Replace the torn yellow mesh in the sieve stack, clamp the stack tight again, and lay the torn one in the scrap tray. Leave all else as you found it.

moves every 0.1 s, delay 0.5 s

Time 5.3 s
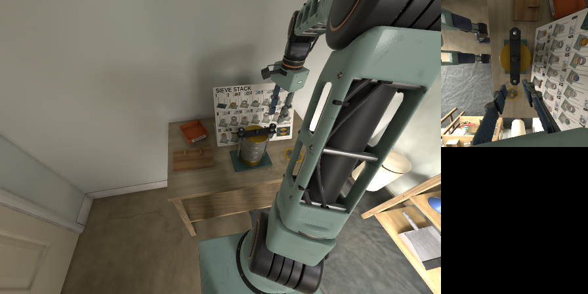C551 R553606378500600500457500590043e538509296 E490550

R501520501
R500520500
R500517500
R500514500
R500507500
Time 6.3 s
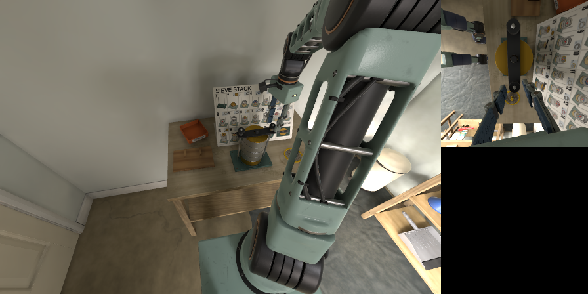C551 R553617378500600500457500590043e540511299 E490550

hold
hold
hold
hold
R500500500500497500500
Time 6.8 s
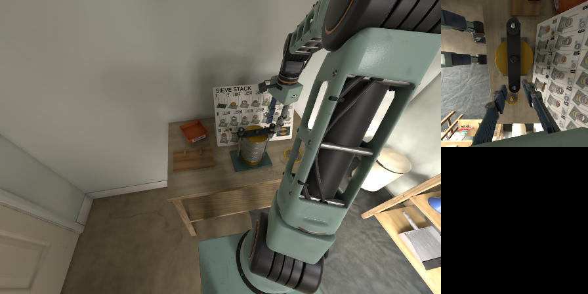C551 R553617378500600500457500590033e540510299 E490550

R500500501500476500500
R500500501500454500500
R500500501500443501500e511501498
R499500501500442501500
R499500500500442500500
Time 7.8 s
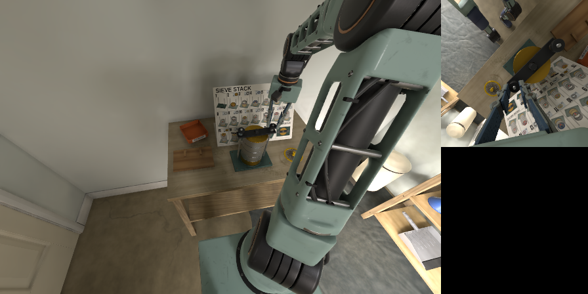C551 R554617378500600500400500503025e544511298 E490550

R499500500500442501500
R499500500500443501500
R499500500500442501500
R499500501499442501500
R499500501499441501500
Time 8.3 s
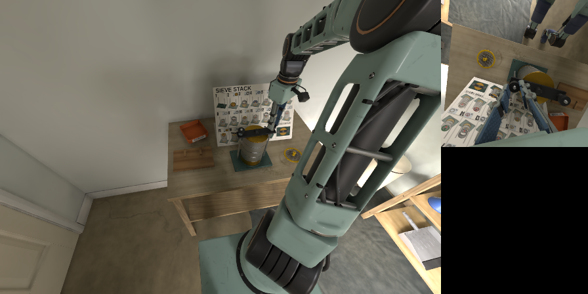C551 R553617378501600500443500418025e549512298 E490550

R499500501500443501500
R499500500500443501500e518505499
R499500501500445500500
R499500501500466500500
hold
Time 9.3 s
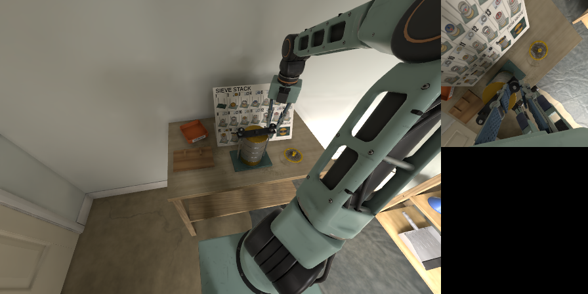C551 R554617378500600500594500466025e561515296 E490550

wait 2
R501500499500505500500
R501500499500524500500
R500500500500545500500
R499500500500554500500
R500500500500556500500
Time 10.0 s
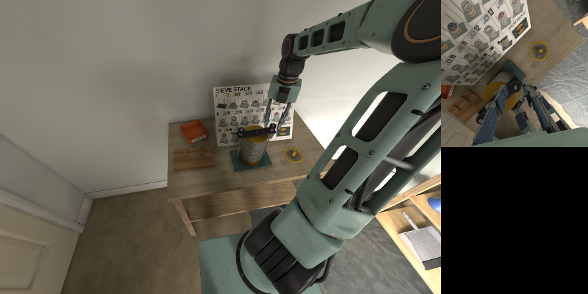C551 R553617378500600500594500466043e561515296 E490550

R500500500500556500500
R500500500500555500500
R500500500500556500500
R500500500500556500500
R500500500500556500500e492499501
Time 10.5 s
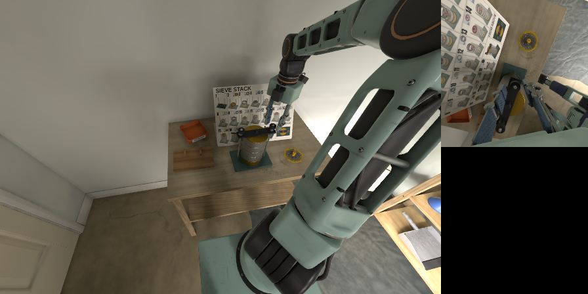C551 R553617378500600500553500415043e555513297 E490550

R500500500500557499500
R501499500500555499500
R500499500500555500500
R500500500500556500500
R500501500500557500500
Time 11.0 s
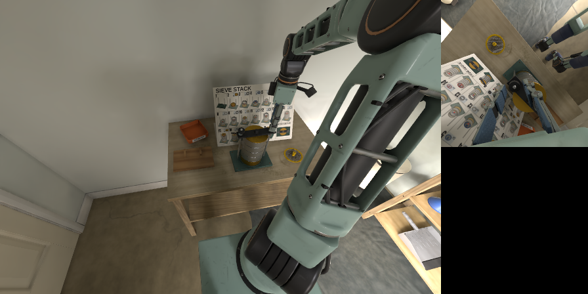C551 R553617378500600500452500412043e549512298 E490550

R500500500500556500500
R500500500500556500500
R500500500500556500500
R500500500500556500500e495499500
R501500500500556499500
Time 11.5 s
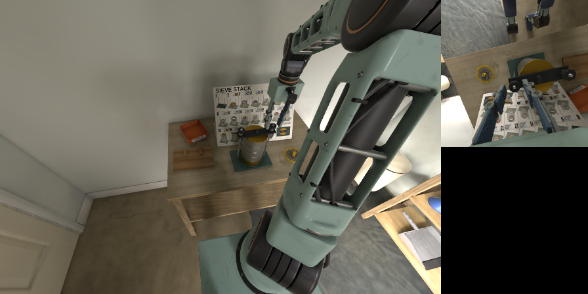C551 R553617378500600500400500498043e544511299 E490550

R500500500500556499500
R499500500500555500500
R500500500500556500500
R501500500500556500500
R500500500500556499500
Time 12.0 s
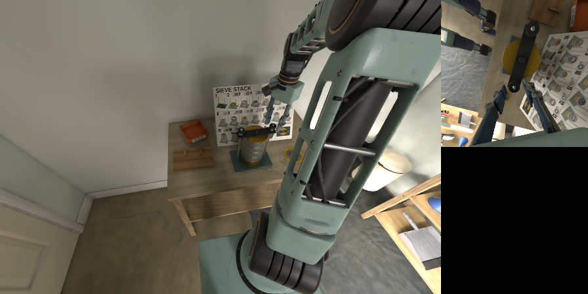C551 R554617378500600500459500591043e540511300 E490550

R500500500500556499500
R500500500500552500473e496500500
R500500500500532500500
R501500500500511499500
R500500500
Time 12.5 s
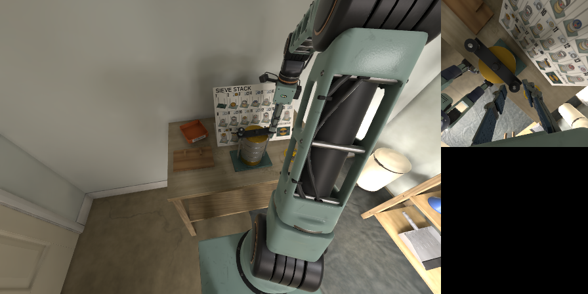C551 R554617378500600500550501586043e536511301 E490550

hold
hold
R500500500500496500500
R500500500500476500500
R500500500500455500500
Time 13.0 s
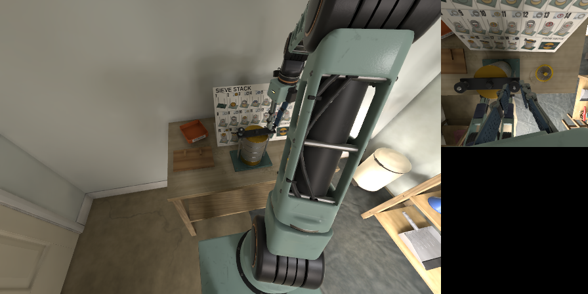C551 R554617378500600500591500542026e534511301 E490550

R500500500500446501500
R500500500500445501500
R500500500500444501500
R500500500500444501500
R500500500500443501500
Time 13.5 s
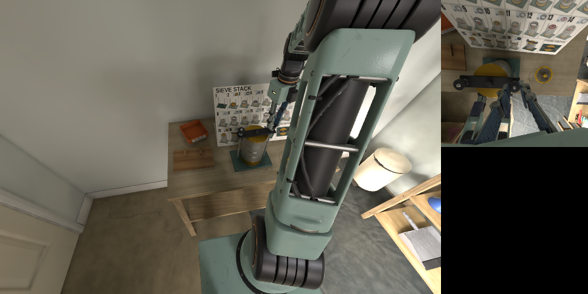C551 R554617378500600500578500563025e535511300 E490550

R500500500500443500500
R500500500499443500500e511501499
R500500500499444500500
R500500500499444500500
R500500500499445500500
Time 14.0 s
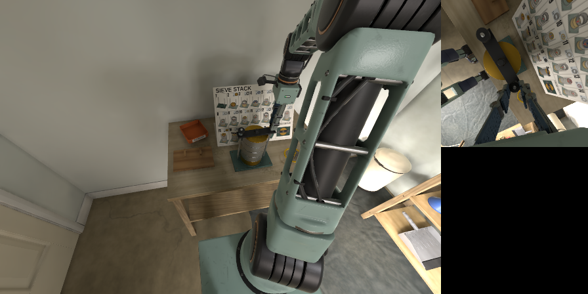C551 R554617378500600500485500599025e539510299 E490550

R500500500499443500500
R500500500499444500500
R500500500499443500500
R500500500500444500500
R500500500500444501500
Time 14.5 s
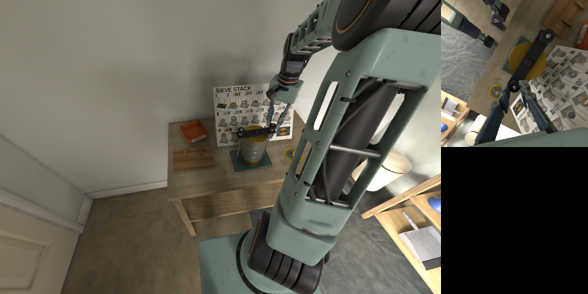C551 R554617378500600500406500535025e544511298 E490550

R500500500500444501500e513503499
R500500500500444500500
R500500500499444500500
R500500500499444500500
R500500500500444501500
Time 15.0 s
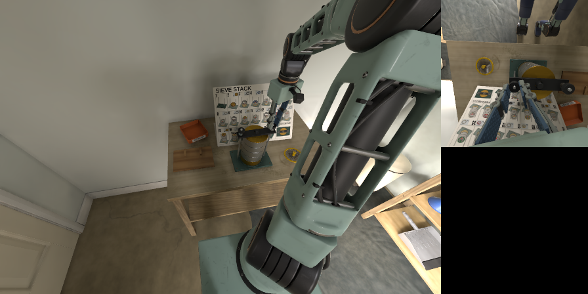C551 R554617378500600500424500435025e548511298 E490550

R500500500499443501500
R500500500499443500500e517505500
R500500500500444500500
R500500500500447500500
R500500501500467500500
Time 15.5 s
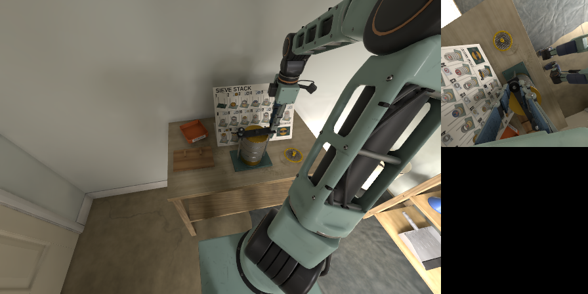C551 R554617378500600500518500402025e554512297 E490550

hold
R500500501500498500500
hold
hold
R500500500500501500518
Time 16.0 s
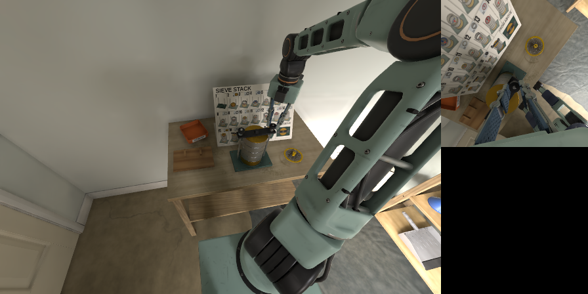C551 R554617378500600500593500462025e561515296 E490550

hold
hold
R500500500
R500500500500504500500
R500500500500523500500
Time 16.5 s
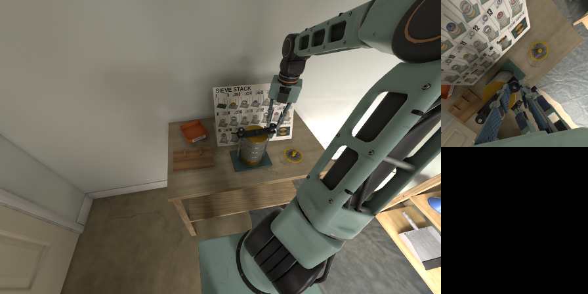C551 R554617378500600500594500466025e561515296 E490550

R500500500500544500500
R499500500500554500500
R500500500500556500500
R500500500500556500500
R500500500500556500500
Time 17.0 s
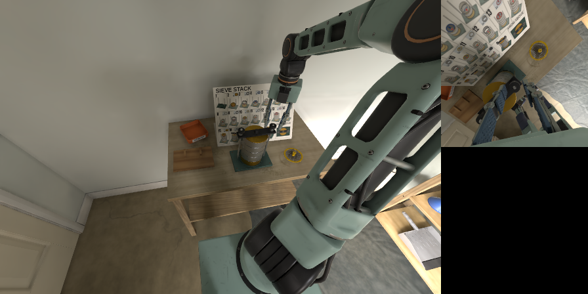C551 R554617378500600500591500459043e560514296 E490550

R500500500500556500500
R500499500500557500500
R500500500500556500500
R500500500500555500500
R500500500500555499500e494500501
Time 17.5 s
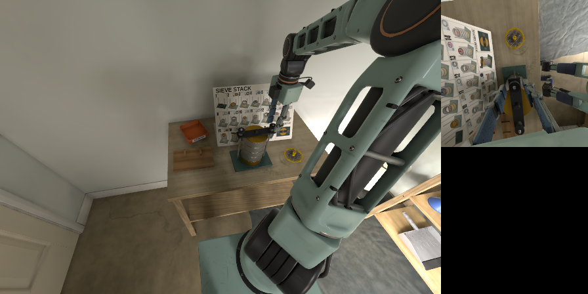C551 R554617378500600500514500401043e552512297 E490550

R500500500500556499500
R501500500500556500500
R500500500500556500500
R500500500500556500500
R500500500500556500500
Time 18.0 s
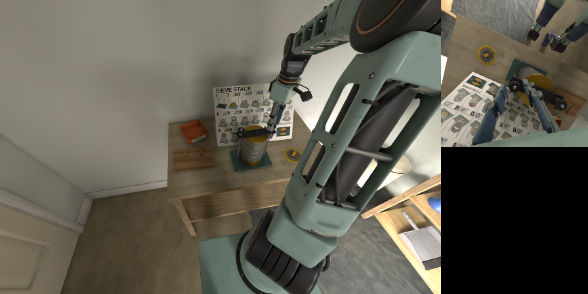C551 R554617378500600500415500448043e547511298 E490550

R500500500500556500500
R500500500500556500500
R500499500500556500500
R500499500500556499500
R500500500500555499500
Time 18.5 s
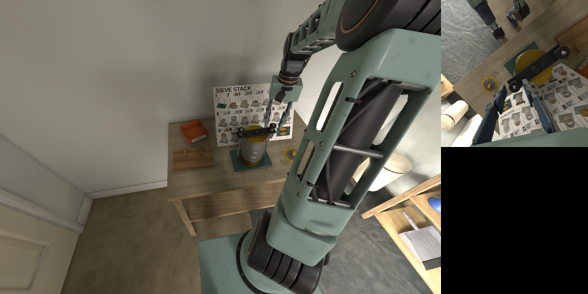C551 R554617378500600500408500539043e542511299 E490550

R499500500500555500500
R500500500500557500500e496499500
R500500500500556499500
R500501500500556499500
R499500500501552500473
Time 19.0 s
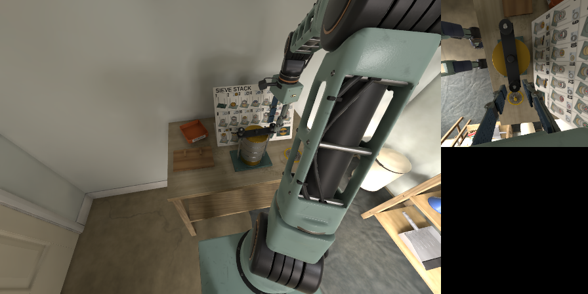C551 R554617378500600500489500599043e538510300 E490550

R500500500501533500500
R501500500500512500500
hold
R500500500
R500500500500500500500
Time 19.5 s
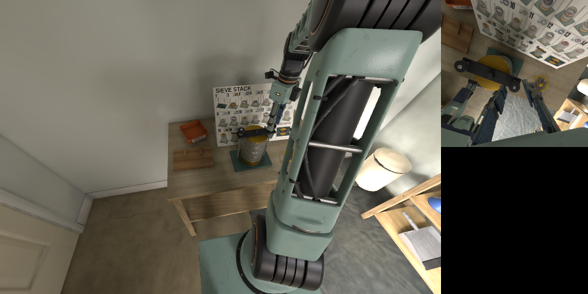C551 R554617378500600500580500559043e535510300 E490550

R500500500500496500500
R500500500500477500500
R500500500500456500500
R500500500500445500500
R500500500500444500500
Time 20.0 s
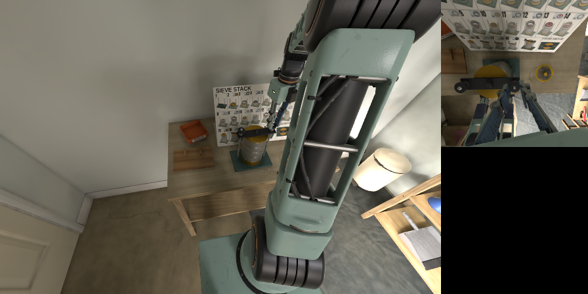C551 R554617378500600500591500542025e534510301 E490550

R500500500500443500500
R500500500500444500500
R500500500500444500500
R500500500500443500500e511501498
R500500500500444500500
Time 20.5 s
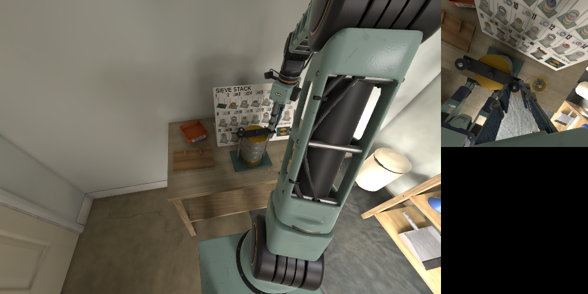C551 R554617378500600500546500589025e537510300 E490550

R500500500499443501500
R500500500499443501500
R500500500500444500500
R500500500500443500500
R500500500500444500500
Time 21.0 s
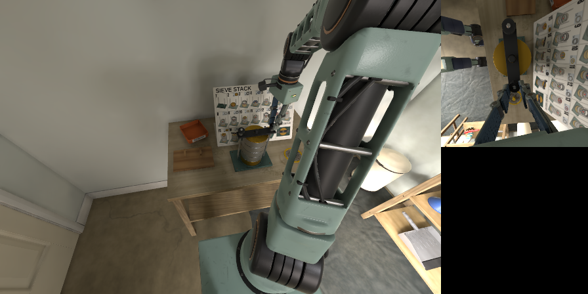C551 R554617378500600500445500584025e541510299 E490550

R500500500500443500500
R500500500500443500500
R500500500499443500500e512502499
R500500500499444500500
R500500500500444501500
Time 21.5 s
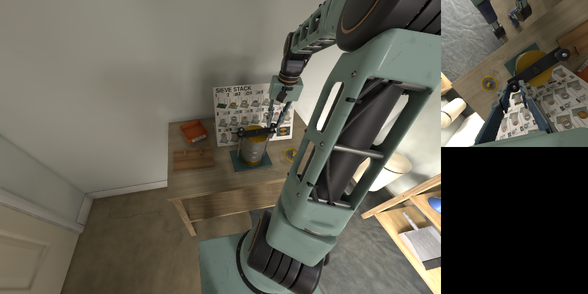C551 R554617378500600500400500493025e545511298 E490550

R500500500500444501500
R500500500500443501500
R500500500499444500500
R500500500499443500500
R500500500500443500500e517505499
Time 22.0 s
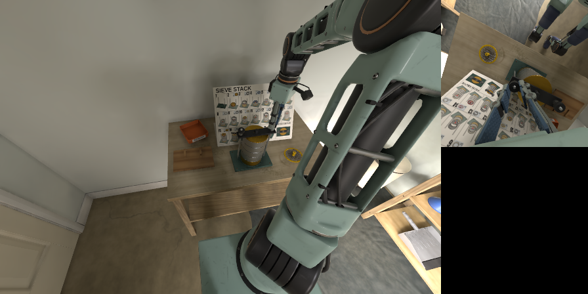C551 R554617378500600500457500410025e550512297 E490550

R500500500500444501500
R500500500499448501500
R500500500499467500500
R500500500500489500500
hold
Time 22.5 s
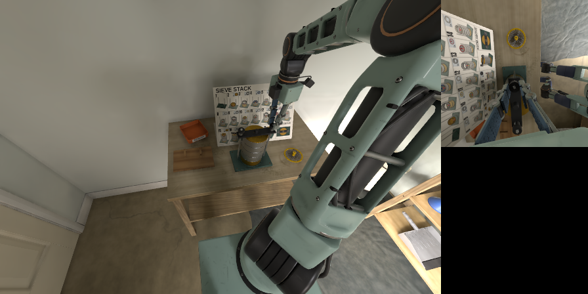C551 R554616378500600500558500418025e557513296 E490550

hold
R500500500500500500518
hold
hold
hold
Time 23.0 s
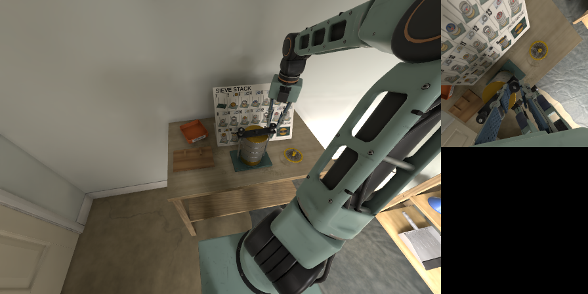C551 R554617378500600500594500466025e561515296 E490550

R500500500500504500500
R500500500500524500500
R500500500500545500500
R500500501500554500500
R500500500500555500500
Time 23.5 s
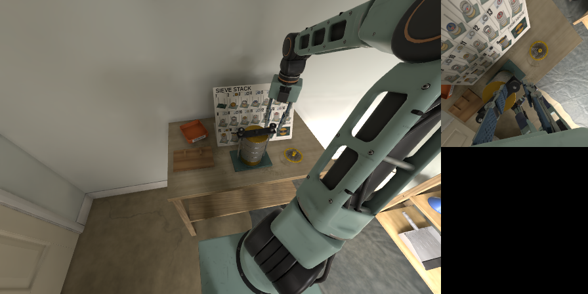C551 R554617378500600500594500466043e561515296 E490550

R500499500500555499500
R499499500500557499500
R500500500500556500500
R501500500500555500500
R500500500500556500500
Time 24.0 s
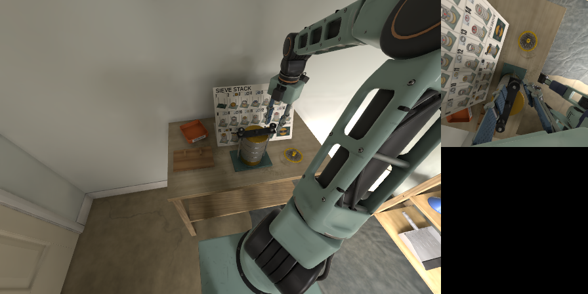C551 R554617378500600500545500410043e555513297 E490550

R499500500500556499500
R500500500500556499500
R500500500500556500500e494499501
R500500500500555500500
R501500500500556500500
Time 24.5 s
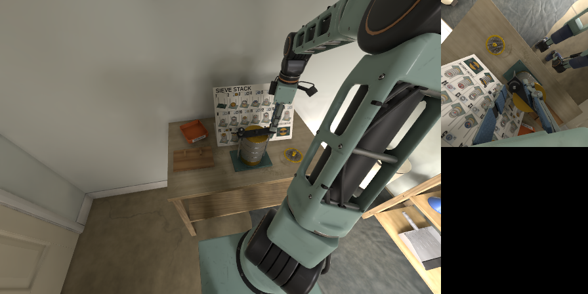C551 R554617378500600500452500412043e548511298 E490550

R500500500500556500500
R500500500500557500500
R500500500500556499500
R500500500500557499500
R500500500500557500500
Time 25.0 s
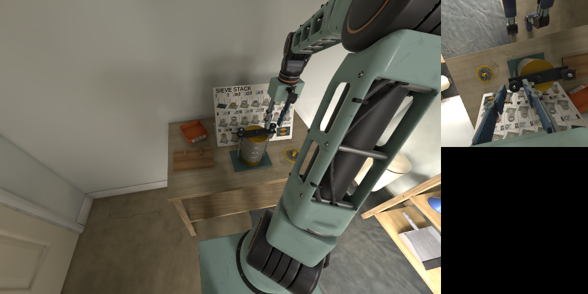C551 R554617378500600500400500497043e544511299 E490550

R500500500501556500500
R500500500500556499500e496500500
R500500500500556500500
R501500500500556500500
R500500500500556500500
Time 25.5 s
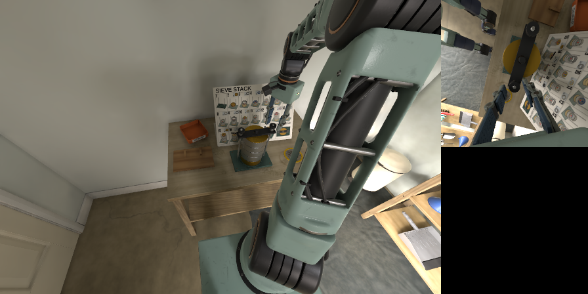C551 R554617378500600500449500586043e539511300 E490550

R499500500500556499500
R500500500500553499473
R500500500500532500500
R500500500500512500500
hold
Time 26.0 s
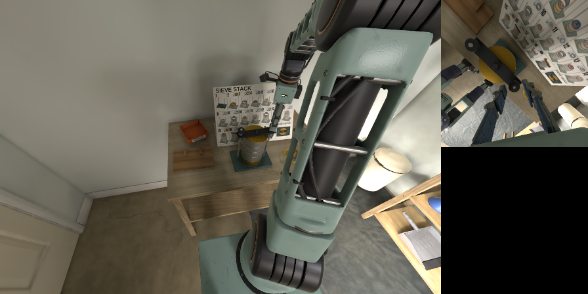C551 R554616378500600500549500587043e536510300 E490550

hold
hold
R500500500500495500500
R500500500500476500500
R500500500500455500500
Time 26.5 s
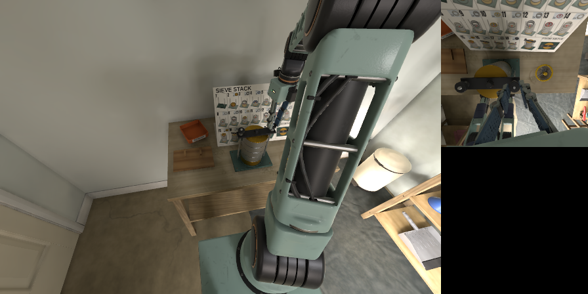C551 R554616378500600500591500542025e534511301 E490550

R500500500500446500500
R500500500500444500500
R500500500500444501500
R500500500500444501500
R500500500500445501500e510500498
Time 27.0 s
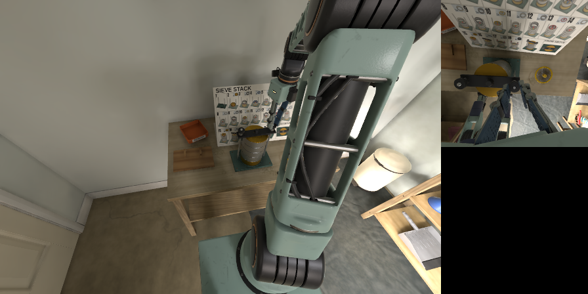C551 R554616378500600500578500563025e535510300 E490550

R500500500500443501500
R500500500500444500500
R500500500500445500500
R500500500499445500500
R500500500499444500500
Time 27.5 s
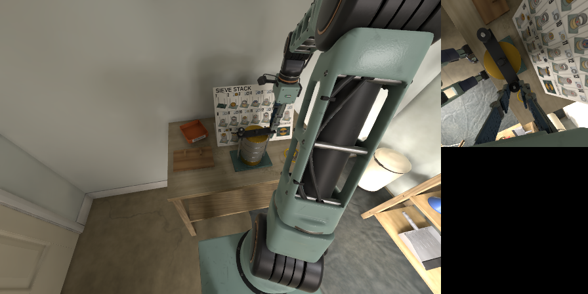C551 R554616378500600500484500599025e539510299 E490550

R500500500499444500500
R500500500500444500500
R500500500500444500500e512502498
R500500500499444500500
R500500500499443500500
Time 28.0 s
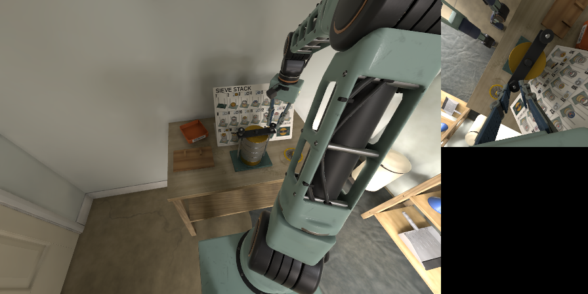C551 R554616378500600500406500535025e543511298 E490550

R500500500500444500500
R501500500500444501500
R501500500499443500500
R500500500500443500500
R500500500500444500500
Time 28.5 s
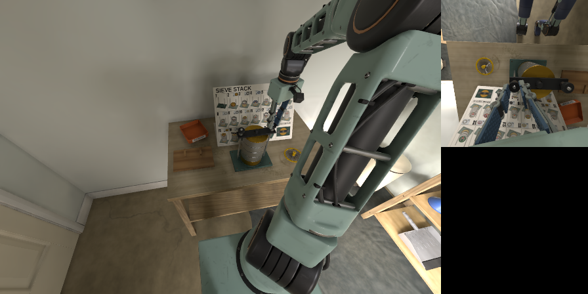C551 R554616378500600500431500428025e548511298 E490550

R500500500499445500500
R501500500499444501500e517505499
R501500500499443501500
R500500500500448500500
R500500501500467500500
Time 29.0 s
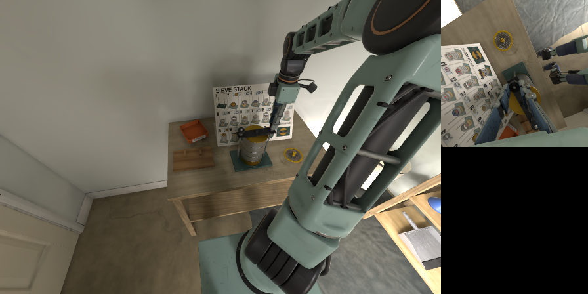C551 R554616378500600500519500402025e553512297 E490550

hold
hold
hold
R500500501500500500518
hold
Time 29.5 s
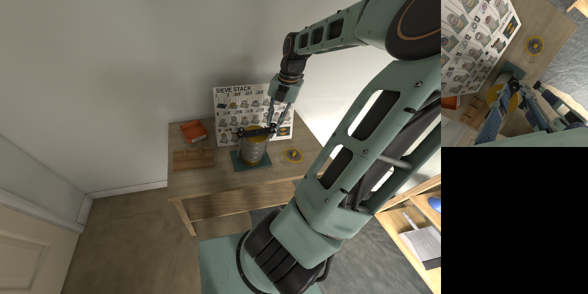C551 R554616378500600500592500462025e560515296 E490550

hold
hold
hold
hold
R500500499500513500500
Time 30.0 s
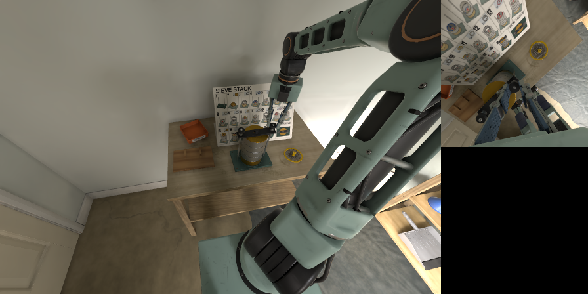C551 R554616378500600500594500466039e560515296 E490550

R500500499500535500500
R500500500500551500500
R500500500500556500500
R500500500500557499500
R500500500500556499500
R500500500500556500500
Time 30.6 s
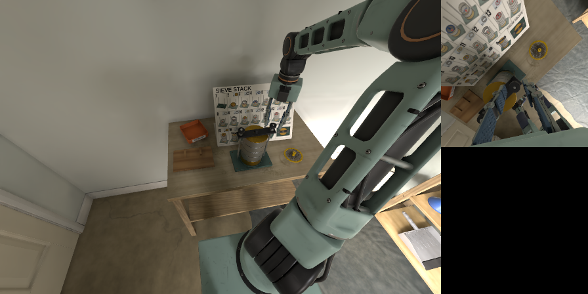C551 R554616378500600500588500453043e558514296 E490550

R500499500500556500500
R500500500500556500500e493498501
R500500500500556499500
R501500500500556499500
R500500500500556500500
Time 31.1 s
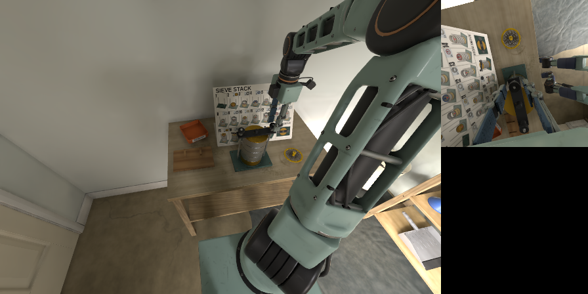C551 R554616378500600500503500400043e551512297 E490550

R500500500500557500500
R500500500500556500500
R499500500500556500500
R500500500500557500500
R500500500500556499500
